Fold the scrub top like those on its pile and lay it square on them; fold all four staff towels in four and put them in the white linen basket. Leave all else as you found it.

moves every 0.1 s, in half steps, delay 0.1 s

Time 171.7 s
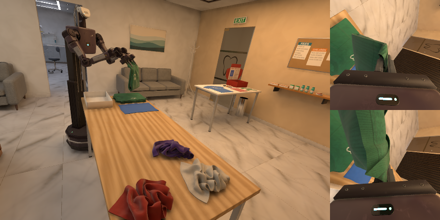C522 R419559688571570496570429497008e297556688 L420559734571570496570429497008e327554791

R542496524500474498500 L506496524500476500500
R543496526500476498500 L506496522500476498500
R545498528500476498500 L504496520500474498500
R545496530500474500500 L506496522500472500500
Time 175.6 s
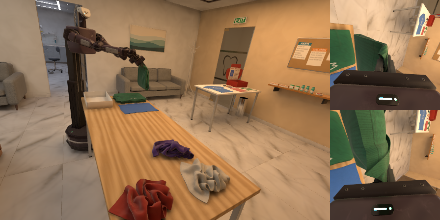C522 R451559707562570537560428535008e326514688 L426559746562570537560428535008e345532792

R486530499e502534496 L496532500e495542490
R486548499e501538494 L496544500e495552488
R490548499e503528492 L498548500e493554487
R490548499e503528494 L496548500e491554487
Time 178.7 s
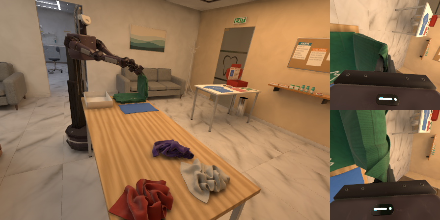C522 R448587708563568537558427535008e323541690 L425587748563568537559427535008e342556796

R460524479 L466526483
R452524476 L458524476
R452526474 L454524474
R456530476 L456526476
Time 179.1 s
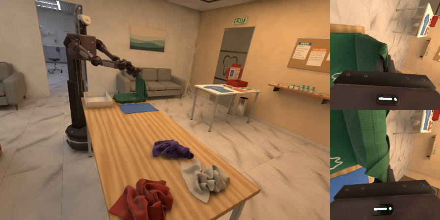C522 R440593703563568537558427535008e315555692 L417593743563568537558427535008e341557795

R460532477 L460530477
R460534479 L462534477
R460536477 L460536479
R460536477 L460536479498500502500
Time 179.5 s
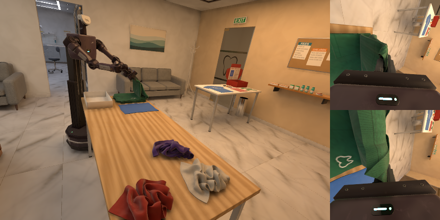C522 R431600698563568537558427535008e308564692 L409601738563568537558427535008e340559793

R460536479498498502500 L460536477
R462538479 L460536479
R462538479 L462538479
R462538479500500500500e478518502 L462536479
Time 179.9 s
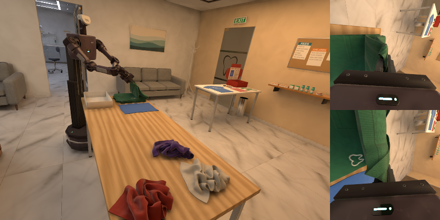C522 R423609693562569537559428536008e302570691 L401609733563569536559428535008e337562789

R464536479 L462534481
R464534483 L464534483
R464534483498500500500 L464534483
R466534481498500502500 L464534481498498502500
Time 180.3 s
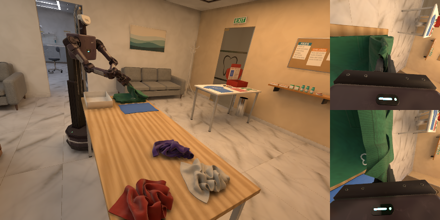C522 R417616690562569537559428535008e298573692 L395616729563569536559428535008e334564786

R466534481 L466534481
R466534483 L466532483498500500500
R466534483 L466532483
R468532483498498500500 L467532485498500500500
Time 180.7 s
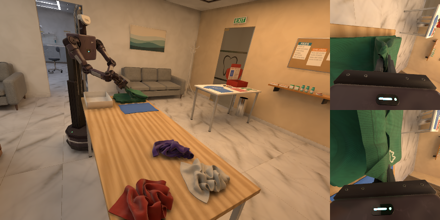C522 R410624685562570536560428535008e293577691 L388624725562570536560428536008e330567782

R468532483 L467532485
R469532485 L469532485
R469532485498500502500e488506497 L468532483498500502500
R468532483 L466532483
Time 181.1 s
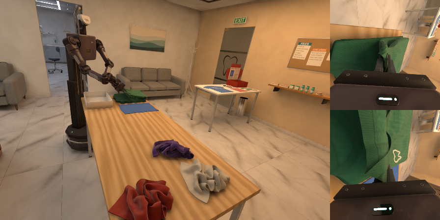C522 R403633681561570536560429536008e288580690 L380633721561571536561429536008e322571776

R469532485498500502500 L469530485
R469530485 L469530485496498502500e474510484
R475522488498500502500 L475524488
R488510495
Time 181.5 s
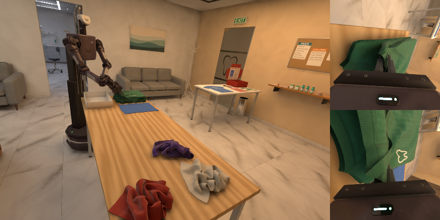C522 R397640677560571536561430536008e284581689 L374640717560572535561430537008e317573772

hold
hold
hold
L496498502500500500500
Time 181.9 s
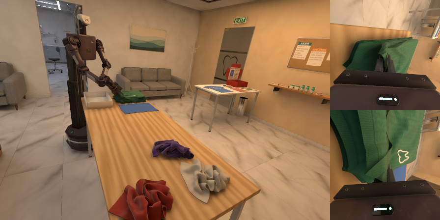C522 R396640677560572535562430536008e284581688 L374640717560572535562431537008e317573772

R496496502
R496496504
hold
hold
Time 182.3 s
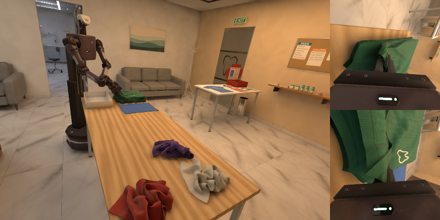C522 R396640677560572535562430536008e284581689 L374640717560572535562430536008e317573772

hold
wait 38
Le507498507
hold
R500500498 L500500498e504498502
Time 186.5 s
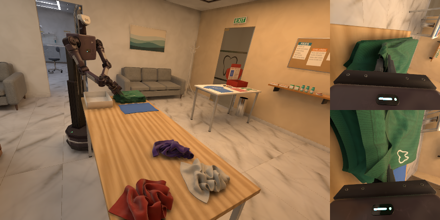C522 R396640677560572535562430536008e284581689 L374640717560572535562430536008e317573773

R501506490500498498500 L499506492
R501510488 L499508488500500498500
R501508490500500498518 L497508490500500498518
R499504494 L495502494500500498500
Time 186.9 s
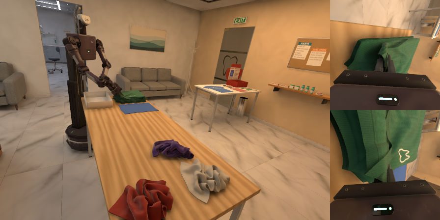C522 R397642675561571536561430537008e285581687 L374642715561571536561430536008e317573772

hold
R498498502500500500500
hold
hold
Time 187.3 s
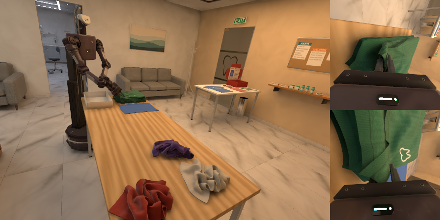C522 R397642675561571536561429536026e285580686 L374642714561571536561429536008e316573770

hold
hold
hold
hold
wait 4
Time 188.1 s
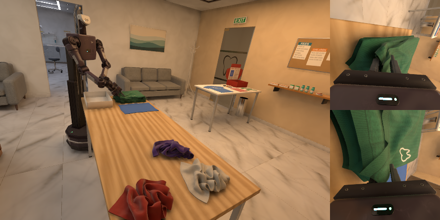C522 R397642675561571536561429536026e285580686 L374642714561571536561429536026e316573771

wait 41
R496496500 L496496500
R490492497 L490492497
R481486494 L483486493
R475480490 L475482490
R473478486 L473478486
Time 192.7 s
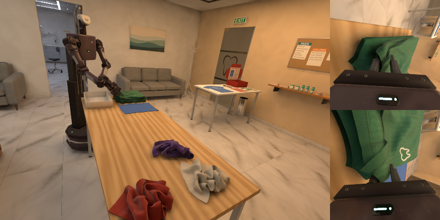C522 R394640673561571536561429536026e284581686 L371640713561571536561429536026e316572770

R473478486 L473476486500500500504e509492493
R475478488500500500504 L475478488e510492495
R477478490 L477480490
R477480492498500502500e499500508 L477480490500500502500
